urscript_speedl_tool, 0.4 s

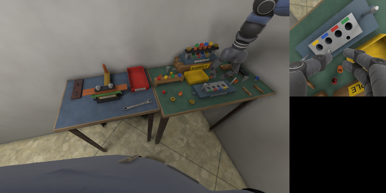R 449 456 501, 1 100 0, -89 1 45, 24, tips 0 -24 177, 15 22 178, -15 22 178. Base. Camera 556, 0 80 60, 100 1 0

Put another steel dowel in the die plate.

speedl(in_tool([-0.012, -0.007, -0.007, 0.00, 0.00, 0.00]), a=5)
rq_move(216)
set_thumb([0.000, 0.000, 0.000])
set_index([0.000, 0.000, 0.000])
set_middle([0.000, 0.000, 0.000])
set_base([0.000, 0.000, 0.000])
